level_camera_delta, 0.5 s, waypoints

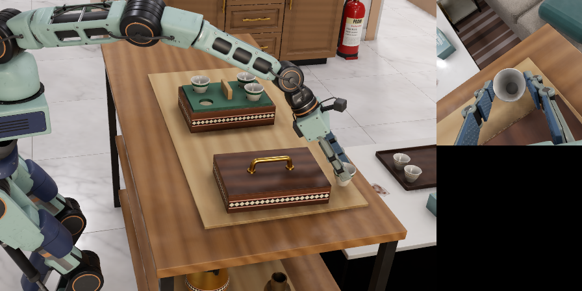R 347 820 1216, 58 81 -9, -14 -1 -99, 55. Base. Camera 897, 2 54 84, 100 -4 0

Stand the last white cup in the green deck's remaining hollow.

R436438555499513500494
